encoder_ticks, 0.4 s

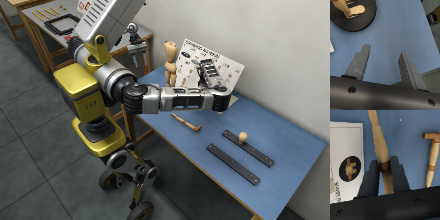R joints 83 39 -97 91 -103 82 124, 494 -206 136, 8 -12 -99, -94 -34 -3, 19. L joints 57 65 -61 108 -76 82 -83, 380 223 190, -14 -46 -88, -87 48 -11, 46. Torso joints 416. Base. Camera -257 -738 979, 45 53 -72, 75 -66 -1
2995,2493,947,3085,873,2981,3464,19,2701,2790,1355,3276,1185,2984,1108,46,416,0,0,2048

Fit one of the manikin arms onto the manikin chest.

3045,2554,1036,3124,1056,2953,3122,1,2760,2692,1362,3396,1250,3004,1105,46,416,0,0,2048
